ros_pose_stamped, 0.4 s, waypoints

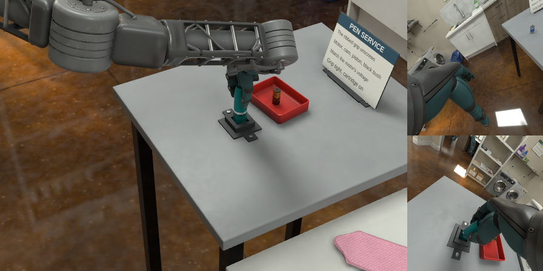R 441 -590 81, 2 3 -100, 42 91 3, 21, tips 16 28 124, 24 64 125, 6 63 125, -11 43 56. L 381 -77 137, 0 0 -100, -100 0 0, 96, tips 15 12 123, 21 -106 124, 4 -106 125, -13 -107 122. Camera -370 -1308 916, 53 54 -66, 71 -70 -1
right_pose: {position: {x: 0.4410, y: -0.5898, z: 0.0811}, orientation: {x: 0.216, y: 0.976, z: 0.015, w: 0.005}}
right_gripper: {position: 0.0206}
right_thumb: {thumb_x: 0.0160, thumb_y: 0.0275, thumb_z: 0.1242}
right_index: {index_x: 0.0237, index_y: 0.0636, index_z: 0.1251}
right_middle: {middle_x: 0.0059, middle_y: 0.0627, middle_z: 0.1250}
right_ring: {ring_x: -0.0107, ring_y: 0.0427, ring_z: 0.0557}
left_pose: {position: {x: 0.3813, y: -0.0773, z: 0.1370}, orientation: {x: 0.707, y: -0.707, z: 0.000, w: 0.001}}
left_gripper: {position: 0.0960}
left_thumb: {thumb_x: 0.0150, thumb_y: 0.0120, thumb_z: 0.1231}
left_index: {index_x: 0.0211, index_y: -0.1056, index_z: 0.1242}
left_middle: {middle_x: 0.0040, middle_y: -0.1062, middle_z: 0.1253}
left_ring: {ring_x: -0.0126, ring_y: -0.1069, ring_z: 0.1215}

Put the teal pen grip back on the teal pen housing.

right_pose: {position: {x: 0.4405, y: -0.5899, z: 0.0800}, orientation: {x: 0.560, y: 0.828, z: 0.013, w: 0.011}}
right_gripper: {position: 0.0056}
right_thumb: {thumb_x: 0.0169, thumb_y: 0.0389, thumb_z: 0.1214}
right_index: {index_x: 0.0233, index_y: 0.0590, index_z: 0.1240}
right_middle: {middle_x: 0.0066, middle_y: 0.0576, middle_z: 0.1234}
right_ring: {ring_x: -0.0107, ring_y: 0.0428, ring_z: 0.0557}
left_pose: {position: {x: 0.3814, y: -0.0774, z: 0.1377}, orientation: {x: 0.706, y: -0.708, z: 0.000, w: 0.000}}
